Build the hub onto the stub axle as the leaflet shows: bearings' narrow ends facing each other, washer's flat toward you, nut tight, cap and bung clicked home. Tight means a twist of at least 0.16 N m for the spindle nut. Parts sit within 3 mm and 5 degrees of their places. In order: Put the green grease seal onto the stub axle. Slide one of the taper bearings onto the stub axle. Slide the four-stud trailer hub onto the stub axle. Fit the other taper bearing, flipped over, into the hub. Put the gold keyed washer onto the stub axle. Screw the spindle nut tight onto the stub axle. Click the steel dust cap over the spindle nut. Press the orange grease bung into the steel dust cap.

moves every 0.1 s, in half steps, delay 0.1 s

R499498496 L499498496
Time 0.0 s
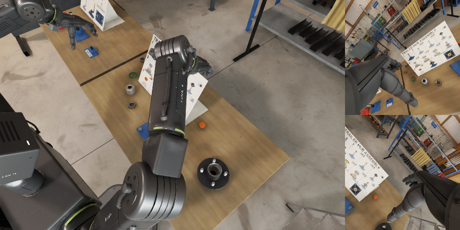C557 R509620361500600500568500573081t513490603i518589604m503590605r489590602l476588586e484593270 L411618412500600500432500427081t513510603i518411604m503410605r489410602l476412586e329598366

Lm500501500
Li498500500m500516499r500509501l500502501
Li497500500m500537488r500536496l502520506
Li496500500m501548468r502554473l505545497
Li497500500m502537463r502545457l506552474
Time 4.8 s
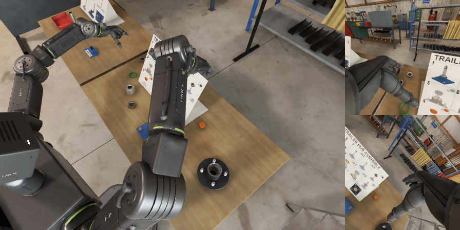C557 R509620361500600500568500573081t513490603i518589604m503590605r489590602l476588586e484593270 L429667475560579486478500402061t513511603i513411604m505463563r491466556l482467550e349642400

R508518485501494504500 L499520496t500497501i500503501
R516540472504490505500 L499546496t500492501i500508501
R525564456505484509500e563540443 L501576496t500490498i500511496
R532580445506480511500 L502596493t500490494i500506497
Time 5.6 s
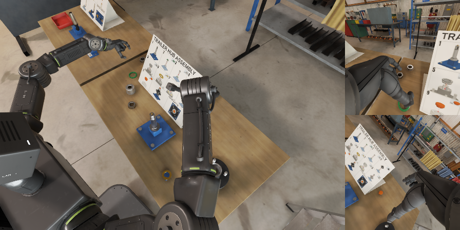C557 R516640349491600504554502584081t513490603i518589604m503590605r489590602l476588586e498604255 L429690475560579486478500402041t513497599i513425599m505463563r491466556l482467550e348650400

R542612429508470516500 L499626496m499500500
R542614429508470516500 L499616498m500500501
R542612429506470517500e531590441 L499600496
R542612429506472517500e523586448 L497582497
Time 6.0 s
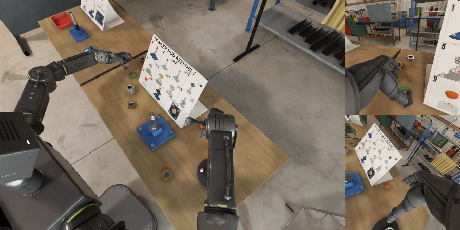C557 R523659338481598506538502592081t513490603i518589604m503590605r489590602l476588586e507619242 L429711475560579486478500402040t513496597i513425598m505463563r491466556l482467550e351659401

R542610429507472515500e516580454 L499552496
R540610430507472515500e512576460 L497526499
R537602435507474515500
R532588443506476513500
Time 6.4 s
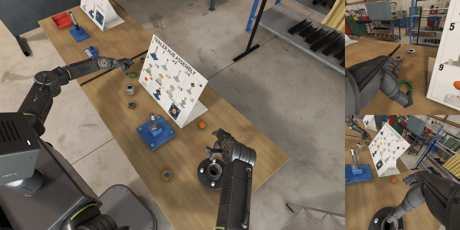C557 R530679325470595505520501598081t513490603i518589604m503590605r489590602l476588586e511636231 L429720475560579486478500402040t513497597i513424598m505463563r491466556l482467550e353665400

R522558463
R510530480
hold
R499500498500498500500
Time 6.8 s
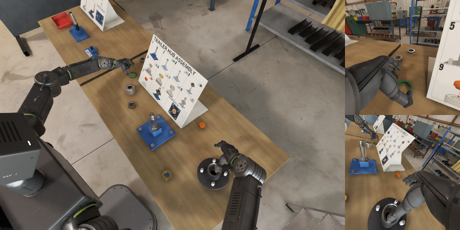C557 R533687321466594505514500599081t513490603i518589604m503590605r489590602l476588586e512641230 L429720475560579487478500402040t513497597i513424598m505463563r491466556l482467550e353665400

hold
hold
hold
hold
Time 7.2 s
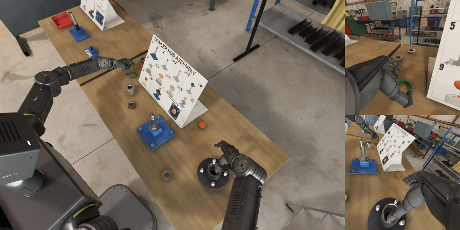C557 R533687321466594505513500599081t513490603i518589604m503590605r489590602l476588586e512641230 L429720475560579486478500402040t513497597i513424598m505463563r491466556l482467550e353665400

R497498497
hold
R497498497
hold
L497498499
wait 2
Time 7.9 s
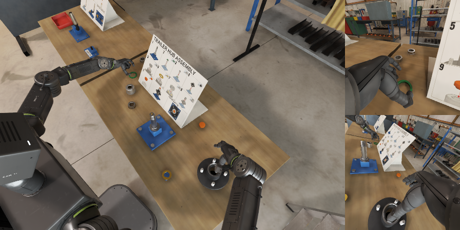C557 R533687321466594505513500599081t513490603i518589604m503590605r489590602l476588586e512641230 L429720475560579486478500402040t513497597i513424598m505463563r491466556l482467550e353665400

L499498498
L499508498
R497498499 L495526497
L495540497
L495546497500502500500
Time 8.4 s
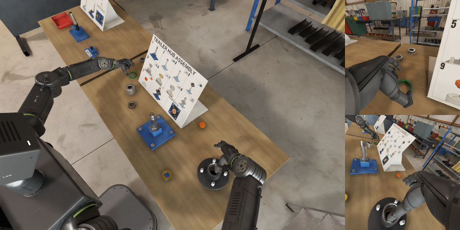C557 R533687321466594505513500599081t513490603i518589604m503590605r489590602l476588586e512641230 L428722475560579486478500402040t513497597i513424598m505463563r491466556l482467550e354666400

L496544499
L497538499
L499526496
hold
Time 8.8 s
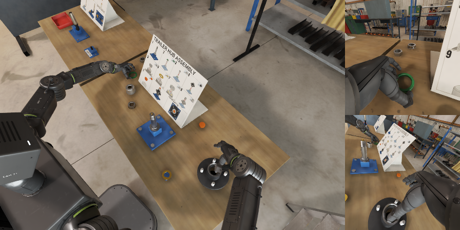C557 R533687321466594505513500599081t513490603i518589604m503590605r489590602l476588586e512641230 L428730475560579486477500403040t513497597i513424598m505463563r491466556l482467550e357673399

hold
L499502498t499500500
Li499501500
Lt498500500
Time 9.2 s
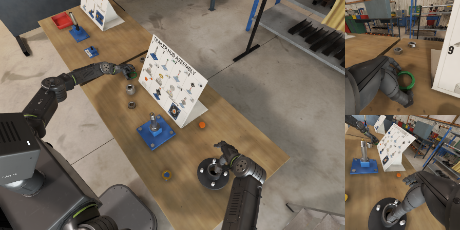C557 R533687321466594505513500599081t513490603i518589604m503590605r489590602l476588586e512641230 L428731475560579486477500403040t514497597i513424597m505463563r491466556l482467550e357673399

Lt498497497i499504497
L501506497t499495494i500505494
L505510496i500505495
Lt500496497i501504497
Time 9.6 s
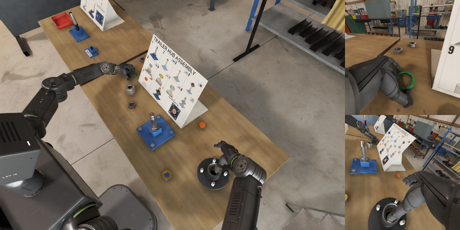C557 R533687321466594505513500599081t513490603i518589604m503590605r489590602l476588586e512641230 L428732475560579486477500403035t513493593i513429593m505463563r491466556l482467550e357674399

Lt500495499i500505499
Lt500499500i500501500
Lt500495499i500504499m500500499r500500499l500500499
Lt500491499i501508499m500500497r500500497l500500498
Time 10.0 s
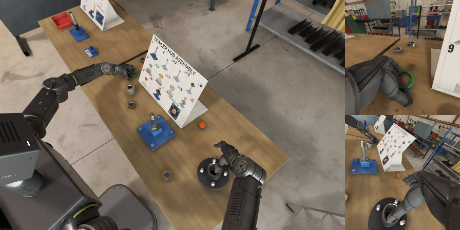C557 R533687321466594505513500599081t513490603i518589604m503590605r489590602l476588586e512641230 L429732475560579486477500403032t513491592i513431592m505463562r491466555l482467550e358674399

Lt500488498i501511498
Lm500500497l501500498
Lt501487497i502512496m500500497r500500498l501500498
Lr500500498
L499502498t500488497m500500497r500500498l500500498
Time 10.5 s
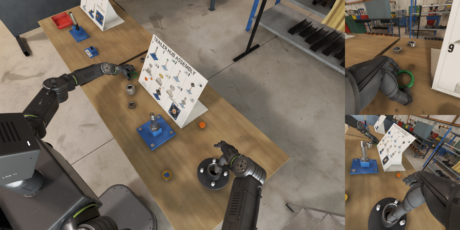C557 R533687321466594505513500599081t513490603i518589604m503590605r489590602l476588586e512641230 L429732475560579486477500403029t514489591i513431591m505463558r492466552l483467547e358674399

Li502513497r500500498l500500498
hold
Lm500500498r500500498l500499498
L499498496
L497480497
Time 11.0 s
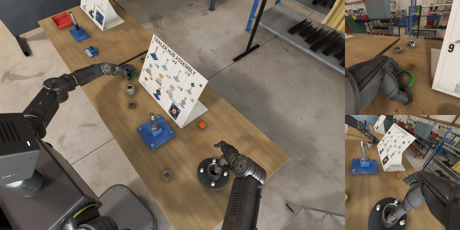C557 R533687321466594505513500599081t513490603i518589604m503590605r489590602l476588586e512641230 L429732475560579486477500403029t514488591i513431591m505463555r492466549l482466544e358674399

L494460496m500499498r500499499l500499499
L497440486499504498500e471456508
L506430468499512498500
L518428441500520500500
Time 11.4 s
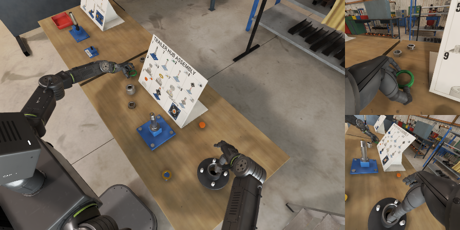C557 R533687321466594505513500599081t513490603i518589604m503590605r489590602l476588586e512641230 L429725473560579485475500403029t513488591i513431592m505462553r492465548l482465543e353668400

L530432418500526500500t500490497r500499499l500500499
L540438398500530500500
L544442386500534500500
L546444379500536500500
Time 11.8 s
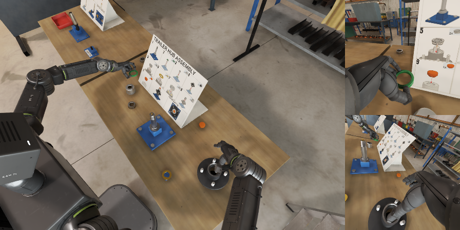C557 R533687321466594505513500599081t513490603i518589604m503590605r489590602l476588586e512641230 L434714458556579476461500408029t513487591i513430592m505462553r492465547l482465543e346660400

L548444377500536500500e475470496
L548446377497536499500e484472497
L548446377497536499500e494474500
L549446376497538499500
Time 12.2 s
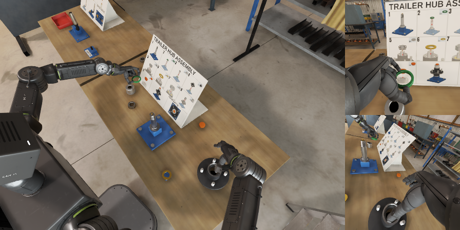C557 R533687321466594505513500599081t513490603i518589604m503590605r489590602l476588586e512641230 L442706438551579466444500417029t513487591i513430592m505462553r492465547l482465543e342655399

L549446376500538500500
L549446376500538500500
L549446376500536500500
L549446376498536501500
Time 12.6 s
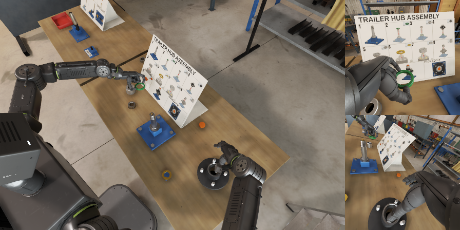C557 R533687321466594505513500599081t513490603i518589604m503590605r489590602l476588586e512641230 L450697418543579456428500431029t513487591i513430592m505462553r492465547l482465543e343652399

L548446377498536501500e536476507
L548446377497536499500
L548446377499536498500
L548446377499536498500
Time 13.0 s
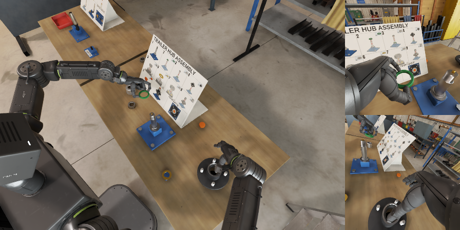C557 R533687321466594505513500599081t513490603i518589604m503590605r489590602l476588586e512641230 L458689397533579448416500446029t513487591i513430592m505462553r492465547l482465543e349649400

L547450381500534500500
L542456391500532500500
L537466403500528500500e556480503
L527488428500524500500
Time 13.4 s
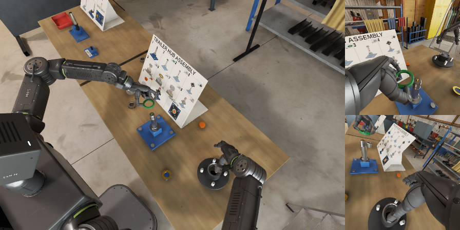C557 R533687321466594505513500599081t513490603i518589604m503590605r489590602l476588586e512641230 L465682381524579444408500461029t513487591i513430592m505462553r492465547l482465543e356646401

R497498499 L518506452499518498500
L508514474
hold
hold
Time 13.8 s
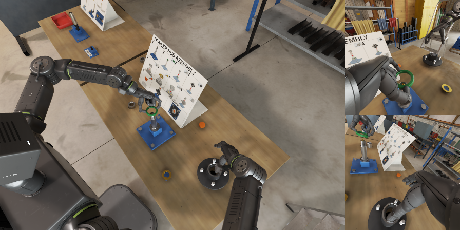C557 R533687321466594505513500599081t513490603i518589604m503590605r489590602l476588586e512641230 L468683372518579441404500471029t513487591i513430592m505462553r492465547l482465543e363646401

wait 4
L496500501
hold
hold
hold
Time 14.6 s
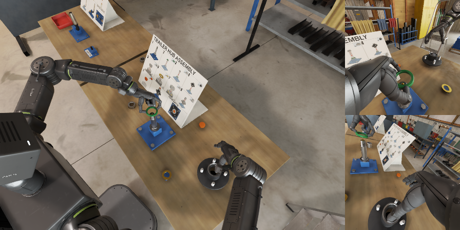C557 R533687321466594505513500599081t513490603i518589604m503590605r489590602l476588586e512641230 L468683373518579441404500471029t513487591i513430592m505462553r492465547l482465543e362646401

L494504502502500499500
L492512503504500499500
L492522503
L496534499
L497544499
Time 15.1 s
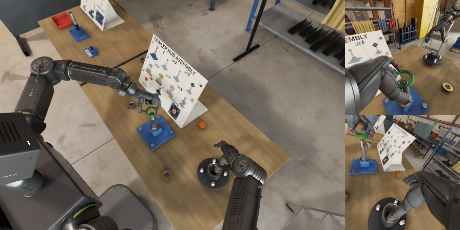C557 R533687321466594505513500599081t513490603i518589604m503590605r489590602l476588586e512641230 L467685373519580443404501470029t513487591i513430592m505462553r492465547l482465543e362647402

L497554499
L497564499
L496572499
L497576499e513532500
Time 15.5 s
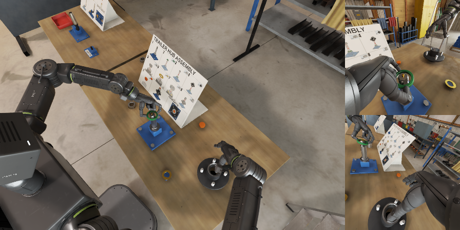C557 R533687321466594505513500599081t513490603i518589604m503590605r489590602l476588586e512641230 L467695373519580443404501471029t513487591i513430592m505462553r492465547l482465543e362652402

L497576499e513528500
Re501500504 L497572499
L497564499
L497554499
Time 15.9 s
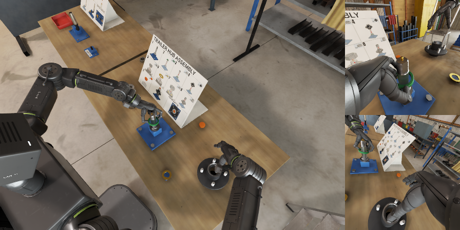C557 R533687321466594505513500599081t513490603i518589604m503590605r489590602l476588586e512641230 L467706373519580442404501471029t513487591i513430592m505462553r492465547l482465543e364656402

L496546499
L496536499
L497526499
L498516501
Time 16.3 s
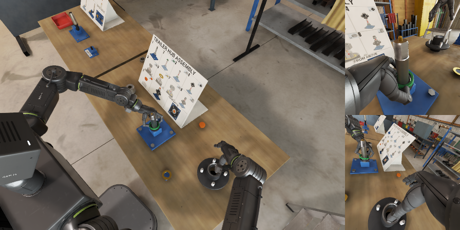C557 R533687321466594505513500599081t513490603i518589604m503590605r489590602l476588586e512641230 L467715373519580443404501471029t513487591i513430592m505462553r492465547l482465543e365660401

hold
hold
L497500499
Lt501491498r499499499
